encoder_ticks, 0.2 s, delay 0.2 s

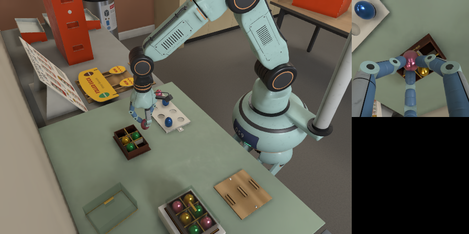R joints 19 20 102 4 48 -42, 441 -158 112, 0 -1 -100, 94 35 0, 17, tips 0 -17 146, 15 9 146, -14 8 146. Torso joints 214. Base. Camera 759 506 800, -42 -61 -68, -84 55 3
2265,2276,3209,2093,2595,1571,17,0,-17,146,15,9,146,-14,8,146,214,0,0,2048

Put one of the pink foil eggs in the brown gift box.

2220,2322,3147,2087,2606,1619,2,0,-9,143,6,2,141,-5,2,141,214,0,0,2048
